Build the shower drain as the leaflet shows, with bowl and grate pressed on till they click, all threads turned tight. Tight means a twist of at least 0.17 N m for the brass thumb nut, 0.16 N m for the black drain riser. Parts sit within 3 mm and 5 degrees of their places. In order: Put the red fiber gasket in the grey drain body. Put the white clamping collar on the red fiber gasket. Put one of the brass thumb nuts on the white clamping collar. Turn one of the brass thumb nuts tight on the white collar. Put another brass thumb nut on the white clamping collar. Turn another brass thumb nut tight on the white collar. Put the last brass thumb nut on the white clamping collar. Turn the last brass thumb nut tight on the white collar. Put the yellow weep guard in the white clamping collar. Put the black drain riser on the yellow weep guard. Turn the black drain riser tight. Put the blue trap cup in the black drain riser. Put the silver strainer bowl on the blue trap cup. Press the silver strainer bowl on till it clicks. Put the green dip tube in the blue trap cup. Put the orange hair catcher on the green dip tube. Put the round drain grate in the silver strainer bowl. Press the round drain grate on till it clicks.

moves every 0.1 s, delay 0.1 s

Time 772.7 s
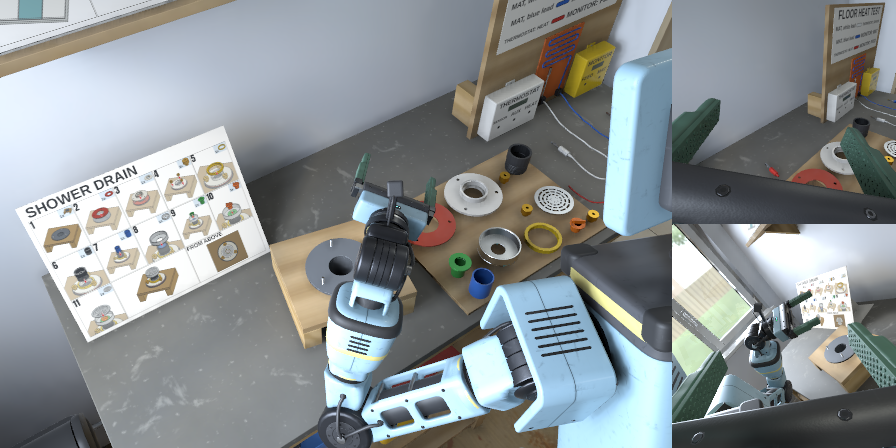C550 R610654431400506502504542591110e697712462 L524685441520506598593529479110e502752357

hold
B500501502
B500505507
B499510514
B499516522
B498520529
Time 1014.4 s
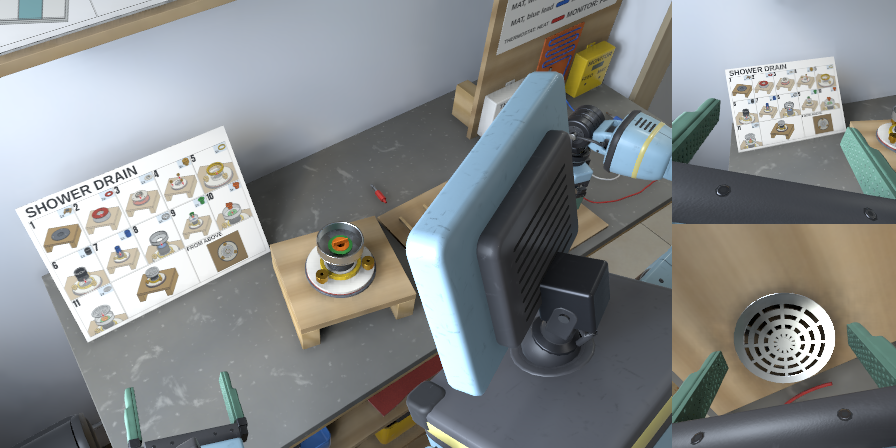C550 R624765496499600500470500595109e676702440 L445685341464506593590529533110e470752259

hold
hold
hold
R500500500500500500460
R500500500500500500460
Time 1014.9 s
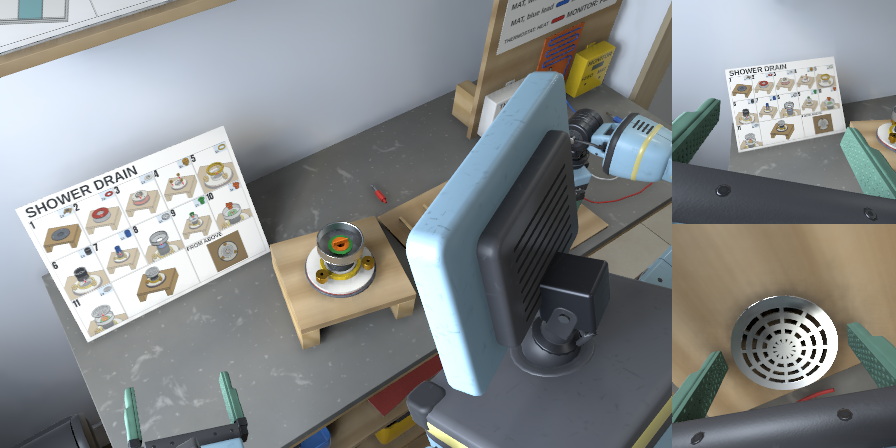C550 R624766496499600500470500595107e676702440 L445685341464506593590529533110e470752259

R500500500500500500460
R500500500500500500490
R500498500500500500490
R499488500500500500490
R496476499
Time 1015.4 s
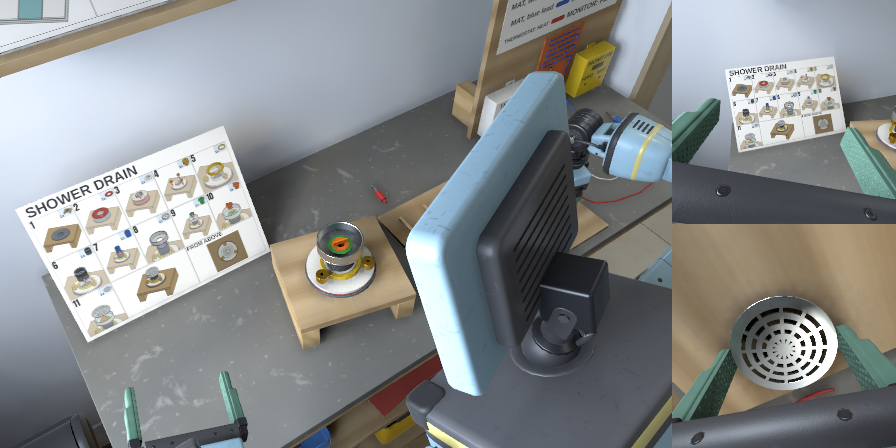C550 R624764496499600500470499595091e676702440 L445685341464506593590529533110e470752259

R488465495
R479458490
R471459487
R465464484
R461469482
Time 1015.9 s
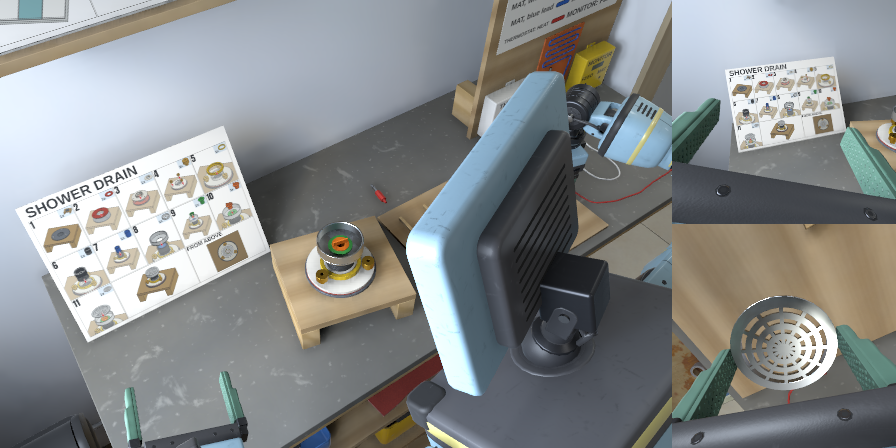C550 R612744491499600500470499595091e672699444 L445685341464506593590529533110e470752259

R459473480
R457476480e477486515
R456477479e474484515
R456480479e470484516
R456482479e469486515
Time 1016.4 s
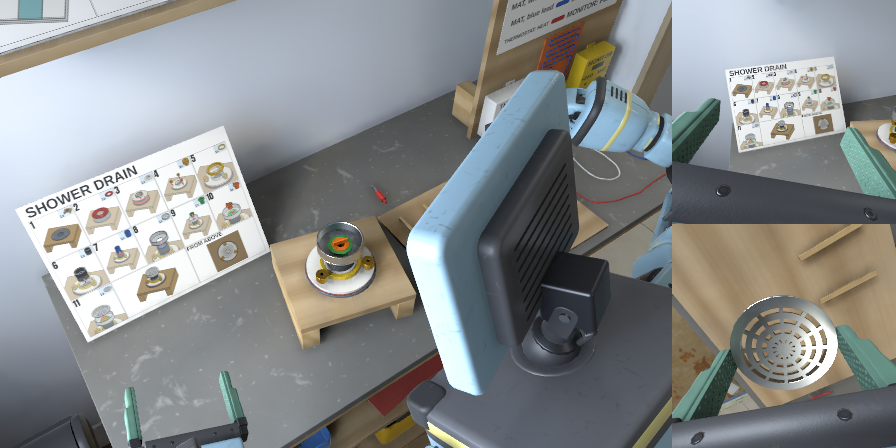C550 R589731479500600500470500595091e659692452 L445686341464506593590529533110e470753259

R455482479e468483513
R454484478
R454485478
R454486478
R454488478
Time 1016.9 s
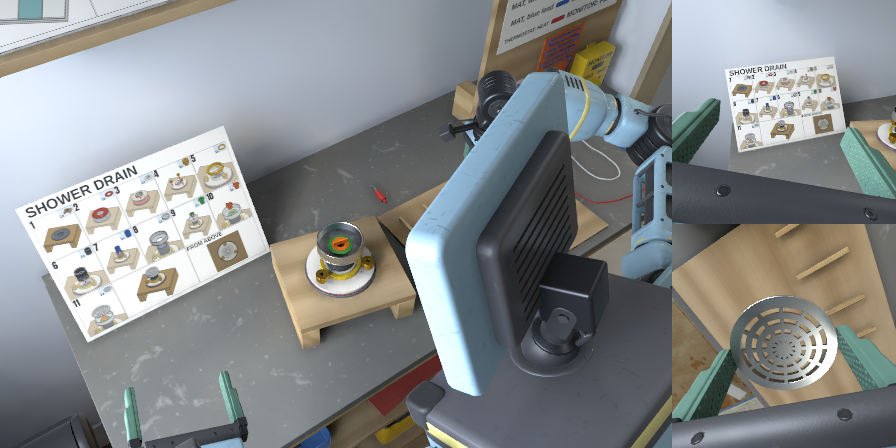C550 R566723468500600500470500595091e643684458 L445685341464506593590529533110e470752259

R454489477e457485504
R453490477e458485501
R453491478500501501500e455485498
R453492478
R453492477
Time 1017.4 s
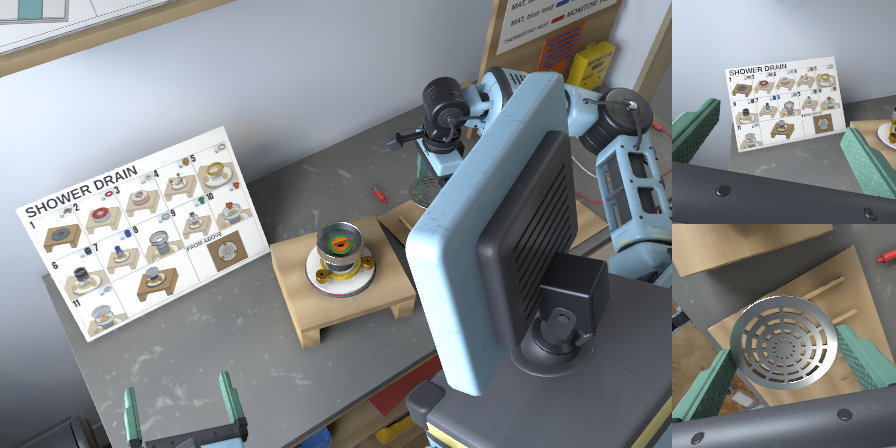C550 R538717455499600499470501596091e613675459 L445685341464506593590529533110e470752259

R453494477
R453496477
R453498477e452493484
R453501477e454494481
R454505478
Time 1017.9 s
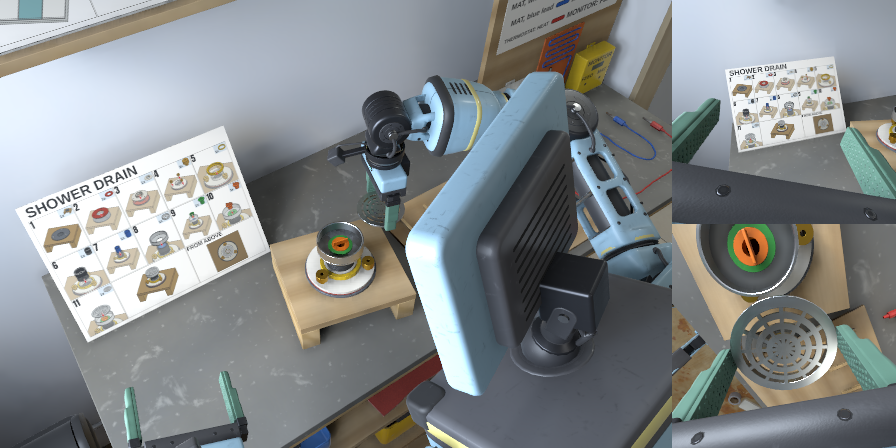C550 R514716443500600499470501596091e592673454 L445685341464506593590529533110e470752259

R457510480
R469513486
R483515492
R494510497
hold
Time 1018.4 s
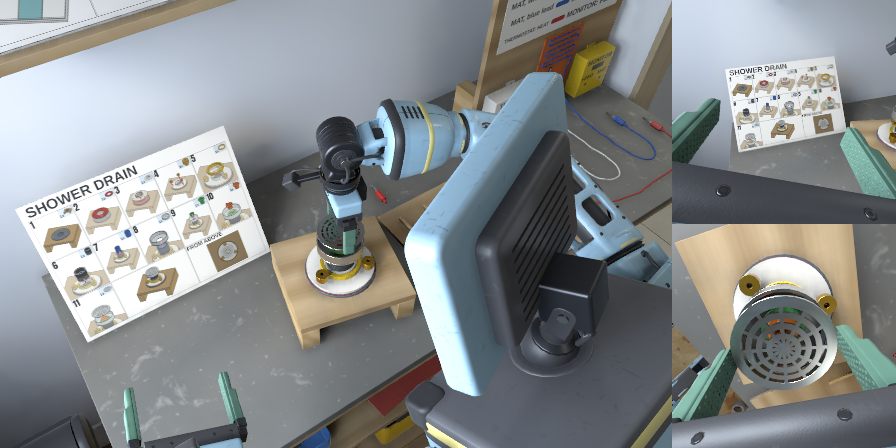C550 R497722435499600499470501596091e573675445 L445685341464506593590529533110e470752259

R500500500
hold
R500500500
R500503500
R500507500
R501508500
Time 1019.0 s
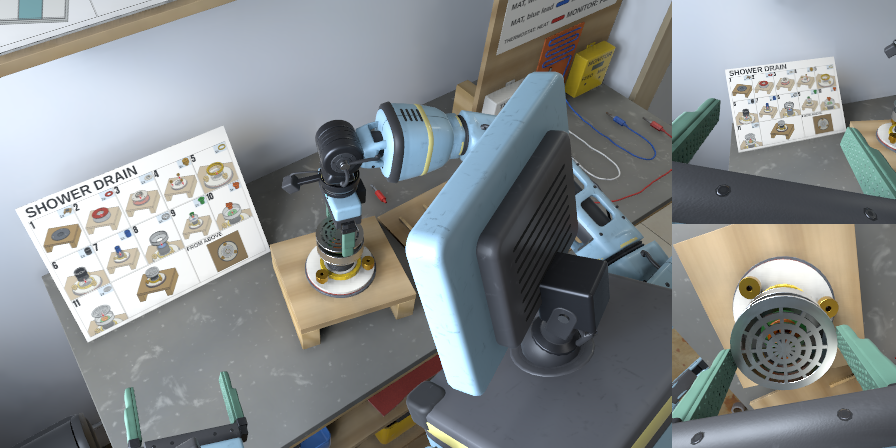C550 R497724435499600498470501595091e573676445 L445685341464506593590529533110e470752259

R501506500
R500503500
hold
hold
R500500500
R500501500
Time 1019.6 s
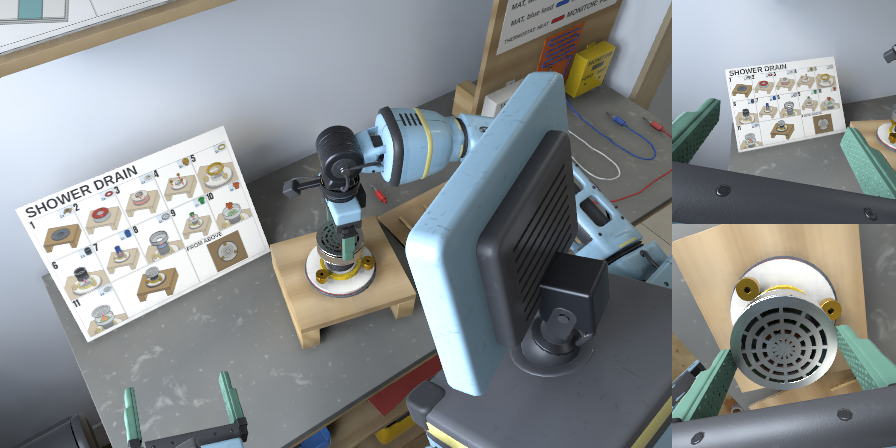C550 R497726435499600499470501596091e573677446 L445685341464506593590529533110e470752259

hold
R500501500500500500511
hold
hold
hold
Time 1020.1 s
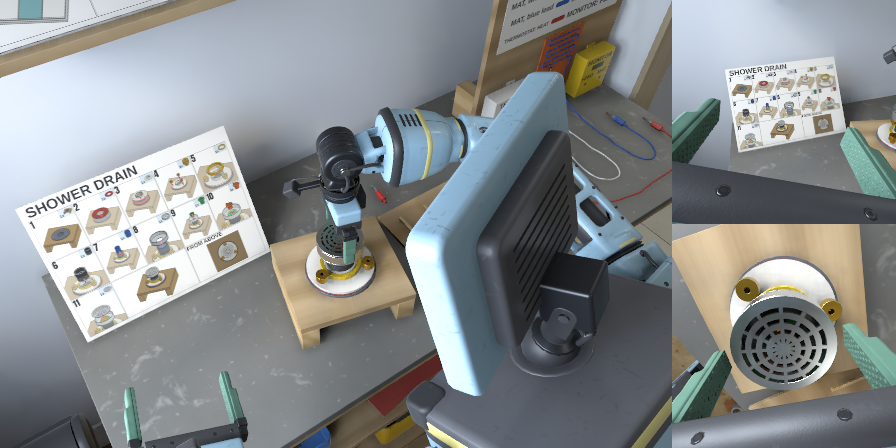C550 R497727435499600499470501596102e573677446 L445685341464506593590529533110e470752259

R500499500
R500495500
R500491500
hold
R500498500
hold
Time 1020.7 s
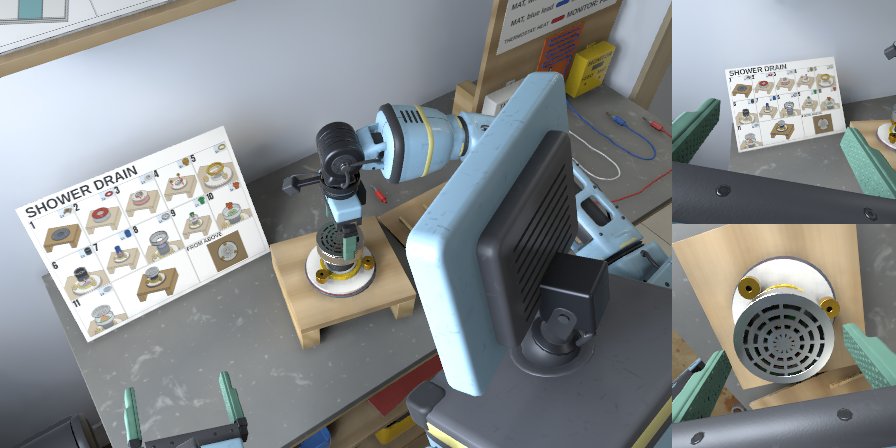C550 R497724435499600498470501595102e573676445 L445685341464506593590529533110e470752259

R500500500500500500470
hold
hold
hold
hold
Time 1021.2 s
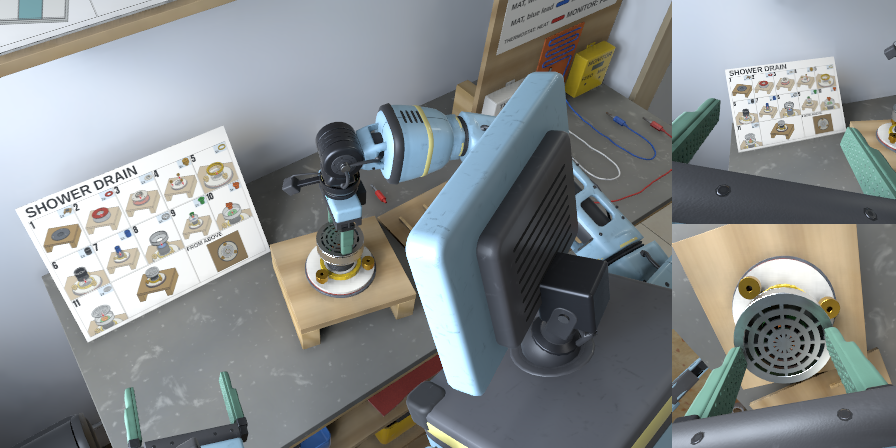C550 R497724435499600498470501595072e573676445 L445685341464506593590529533110e470752259

hold
R500503500
R500509500
R500513500
R500514500
R500517500
hold
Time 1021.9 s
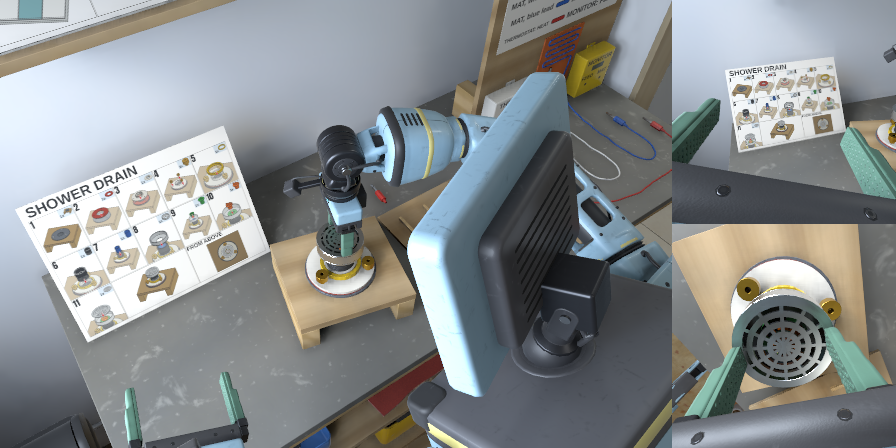C550 R497726435499600499470501596072e574677446 L445685341464506593590529533110e470752260

R499514501
R499508501
R499503501
R499498501
R500495501
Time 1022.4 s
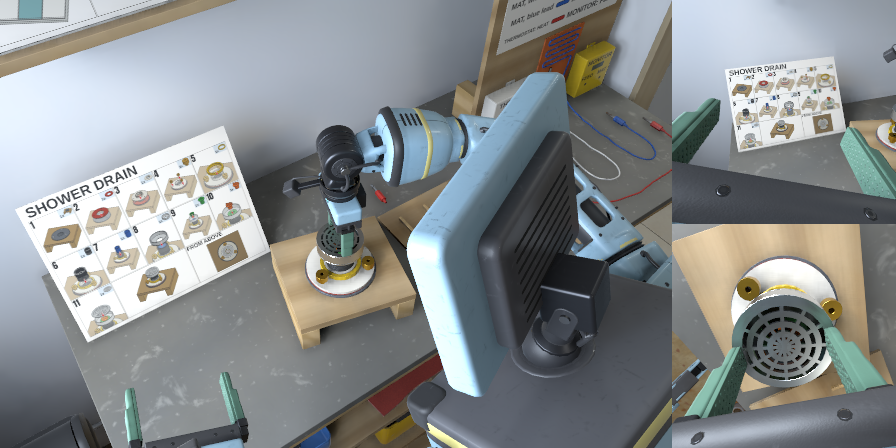C550 R497726435500600498470501595072e573677446 L445685341464506593590529533110e470752259

hold
R500498499500500500527
hold
hold
hold
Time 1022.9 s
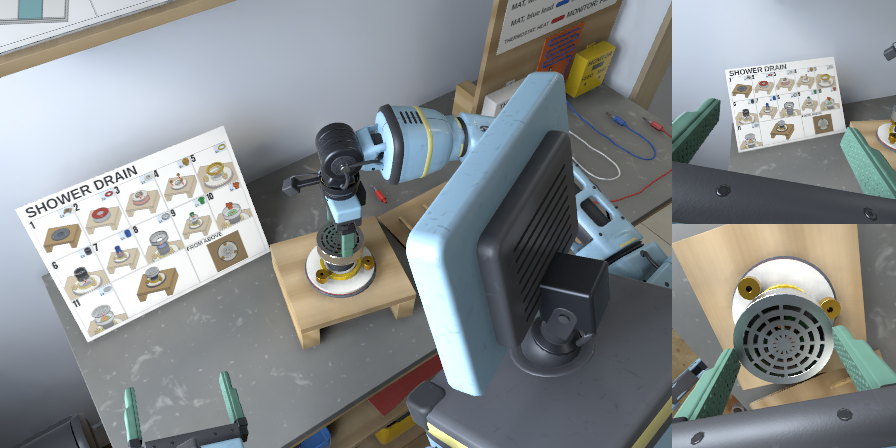C550 R497724435499600498470501595092e573677445 L445685341464506593590529533110e470752259

hold
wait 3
R500505500
R500508500
R501507501
hold
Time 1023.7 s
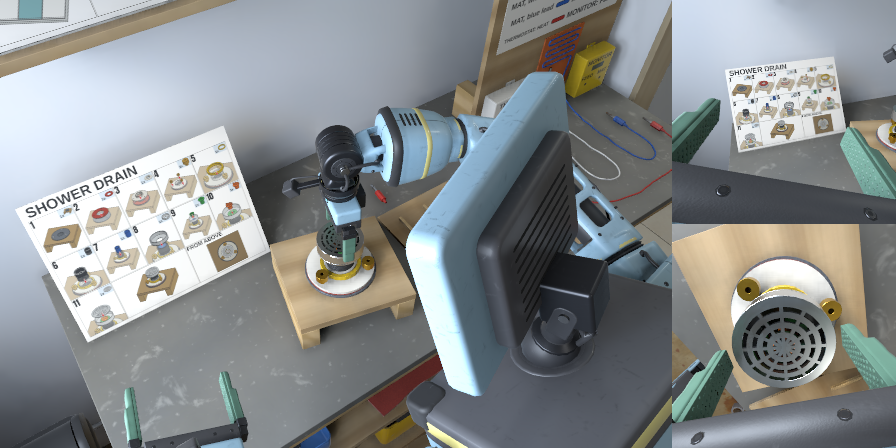C550 R497726435499600498470501595099e573678446 L445685341464506593590529533110e470752259

hold
R499500499500500500491
hold
R500500500
hold
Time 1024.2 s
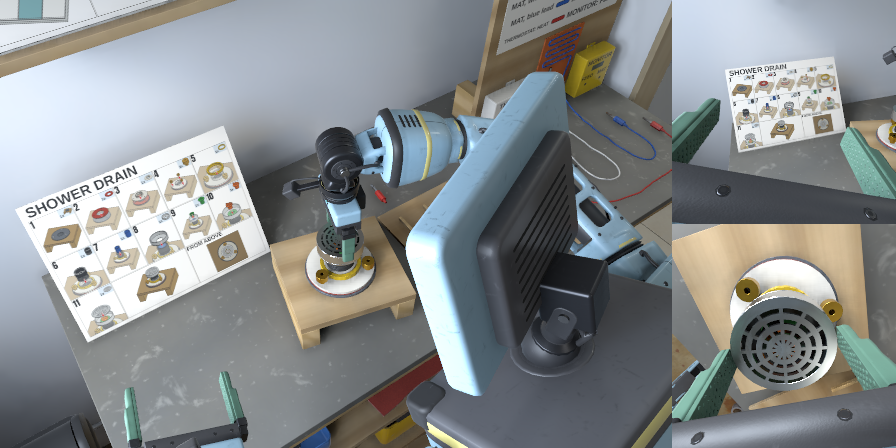C550 R497727435499600498470501595091e573678446 L445685341464506593590529533110e470752259

hold
R500499501
R500497501
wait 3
R500499501500500500508
hold
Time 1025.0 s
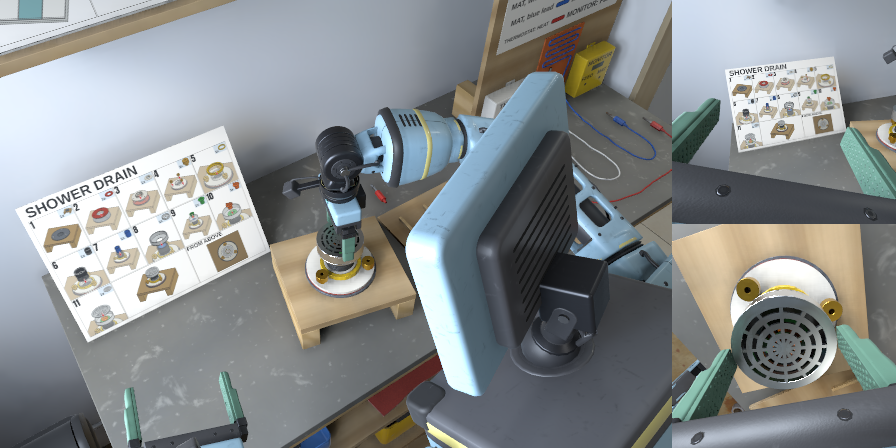C550 R497726435500600498470502596091e573678446 L445685341464506593590529533110e470752259

hold
hold
R500498499500500500511
R500490499
R501481500
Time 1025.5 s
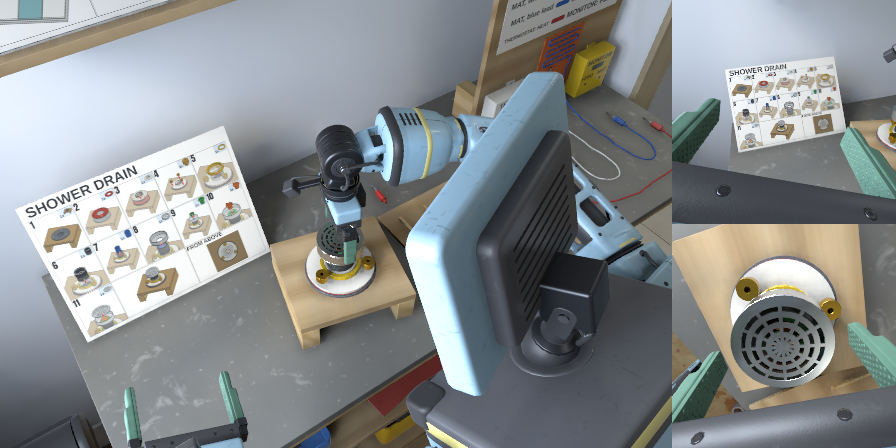C550 R497724435499600498471502596110e573677445 L445685341464506593590529533110e470752259

R505474500501500502500
R509472500502500504500
R517475501504500508500e529483510
R523479501506500512500
R526481502507500514500
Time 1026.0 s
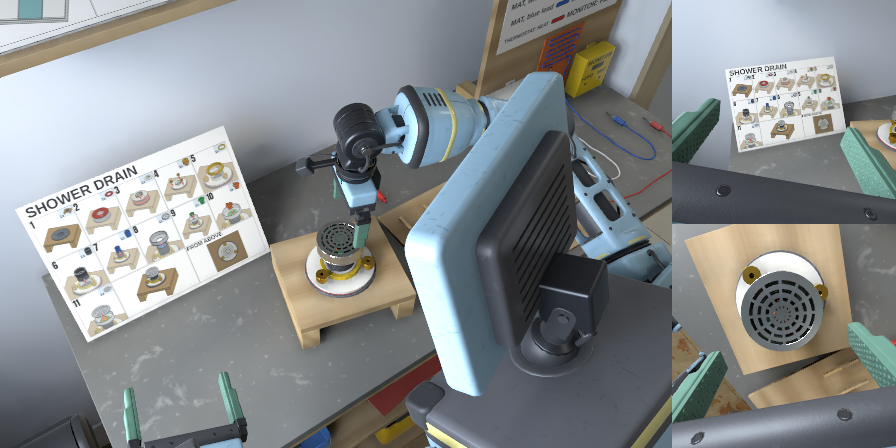C550 R504711435487599505471492595110e585669449 L444685341464506593590529533110e470752260

R526482501507500514500
R521486501506500511500
R514491501504500507500
R506496500
R502499500500499501500
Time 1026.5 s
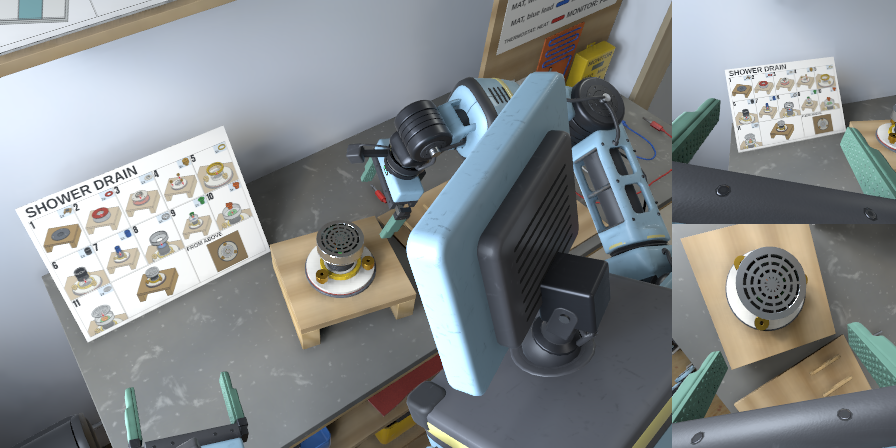C550 R514704436470594514474478594110e601666454 L445685341464506593590529533110e470752259

hold
hold
hold
hold
hold
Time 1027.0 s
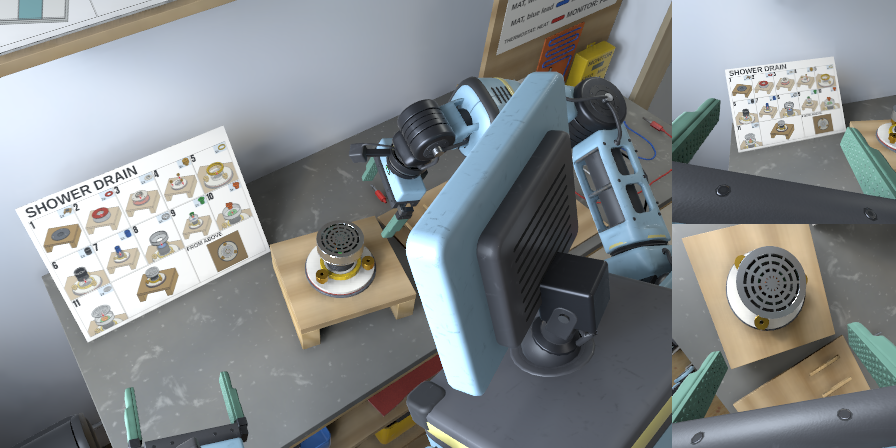C550 R514704436470594514473478594110e602667454 L445685341464506593590529533110e470752259

hold
hold
hold
hold
hold
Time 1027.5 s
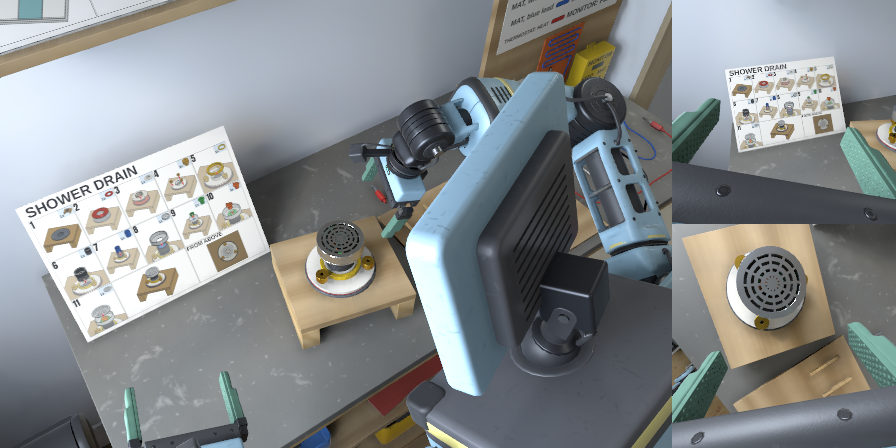C550 R514704436470594514473478594110e602667454 L445685341464506593590529533110e470752259

done
